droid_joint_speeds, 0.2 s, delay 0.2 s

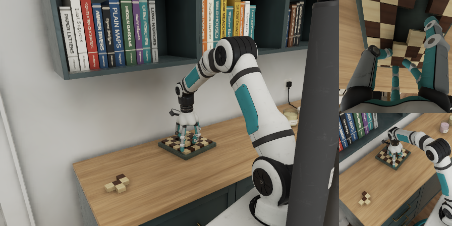R joints 21 31 90 -5 57 120, 605 -226 57, 0 -8 -100, -74 -67 5, 33, tips 0 -23 146, 92 -30 144, 15 21 147, -14 20 147, -89 -29 145. Torso joints 616. Base. Camera -170 560 564, 72 -62 -32, -66 -75 -4

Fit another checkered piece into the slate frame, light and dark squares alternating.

[0.00, 0.01, -0.01, 0.00, 0.00, 0.00, 0.89, 0.000, 0.000, 0.000, 0.000, 0.000, 0.000, 0.000, 0.000, 0.000, 0.000, 0.000, 0.000, 0.000, 0.000, 0.000, 0.000, 0.000, 0.000, 0.00]
